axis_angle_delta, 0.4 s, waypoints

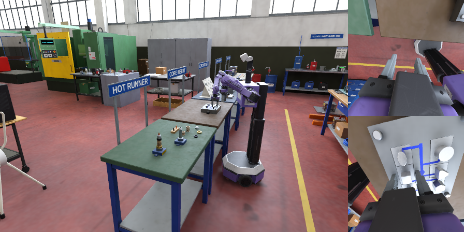R 403 -27 65, 0 0 -100, 95 -31 0, 50. L 350 333 231, 0 0 -100, -41 -91 0, 50. Base. Camera 631 2432 763, 10 -94 -32, -99 -11 0

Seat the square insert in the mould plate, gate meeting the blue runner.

right position: -0.7 -0.5 5.2; gripper: 6.0
left position: 0.0 0.0 0.0
base: 0.0 0.0 0.0
